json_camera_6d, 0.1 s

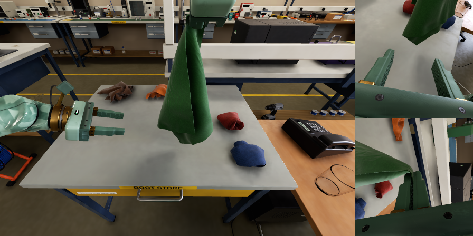R 39 -188 256, 0 -9 100, 0 -100 -9, 2. L -176 16 413, 86 11 50, 31 66 -68, 60. Base. Head 0 43. Camera 1269, 0 -73 -68
{"right": {"position": [0.039, -0.188, 0.256], "rotation": [-1.000, 0.005, -0.001, -0.005, -0.996, -0.085], "gripper": 0.002}, "left": {"position": [-0.176, 0.016, 0.413], "rotation": [0.408, -0.742, -0.532, 0.313, 0.661, -0.682], "gripper": 0.060}, "base": [0.000, 0.000, 0.000], "head": [0.000, 0.752]}

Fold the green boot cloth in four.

{"right": {"position": [0.039, -0.188, 0.256], "rotation": [-0.999, -0.051, -0.005, 0.051, -0.995, -0.084], "gripper": 0.001}, "left": {"position": [-0.176, 0.016, 0.413], "rotation": [0.408, -0.742, -0.532, 0.313, 0.661, -0.682], "gripper": 0.060}, "base": [0.000, 0.000, 0.000], "head": [0.000, 0.753]}
